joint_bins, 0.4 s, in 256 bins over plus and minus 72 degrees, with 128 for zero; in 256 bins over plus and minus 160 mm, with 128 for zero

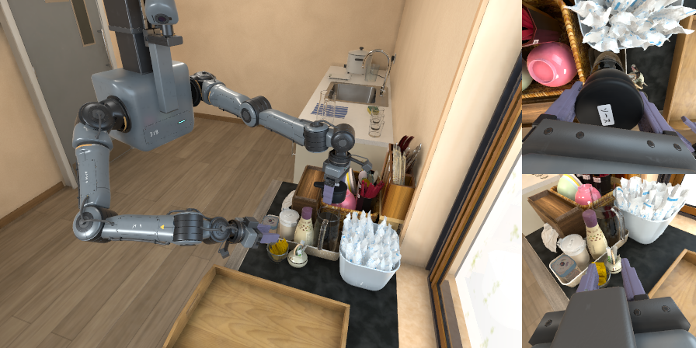R joints 43 34 -39 85 -54 1 40, 619 -75 189, 36 81 -47, 92 -38 6, 39. L joints 82 -11 -6 14 33 -97 159, 724 147 264, 0 0 -100, 0 -100 0, 82. Torso joints 517. Base. Camera 1013 -681 877, -49 69 -54, 81 59 1

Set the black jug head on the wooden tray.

128 128 128 128 128 128 128 107 128 128 128 128 128 128 128 198 128 128 128 117
